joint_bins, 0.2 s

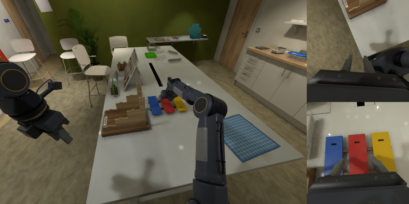R joints 18 50 12 50 -33 46 6, 729 -401 59, 52 -9 -85, -17 -99 0, 83. L joints -18 5 10 87 -17 90 -11, 388 148 284, 11 -9 -99, -61 -79 1, 34. Torso joints 592. Base. Head -21 38. Camera 54 -32 619, 74 -29 -61, -36 -93 0

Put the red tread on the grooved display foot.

129 130 127 129 128 125 128 192 128 128 128 128 128 128 128 78 128 128 128 128 128 128
